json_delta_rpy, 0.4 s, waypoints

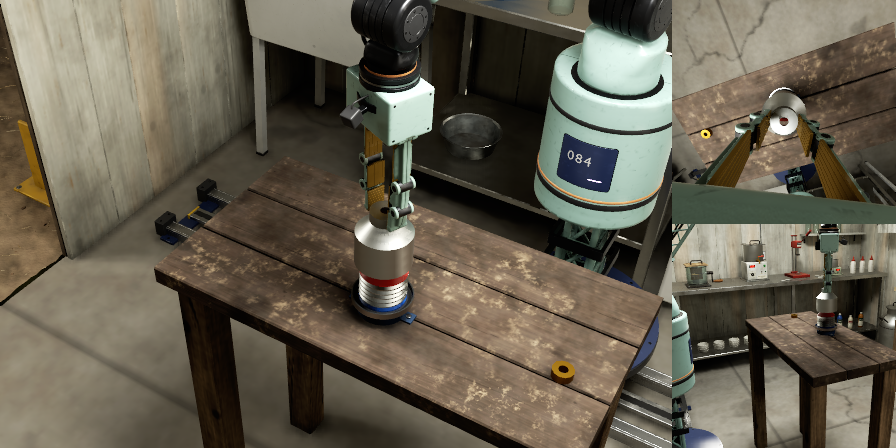R 791 -145 234, -1 0 -100, -44 -90 0, 53. Camera 1777 396 1124, -65 -42 -64, -54 84 0

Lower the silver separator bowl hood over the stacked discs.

{"arm": {"position": {"x": -0.5, "y": 0.9, "z": -10.7}, "rotation": {"roll": -0.2, "pitch": -0.2, "yaw": 0.0}, "grip": 0.25}}
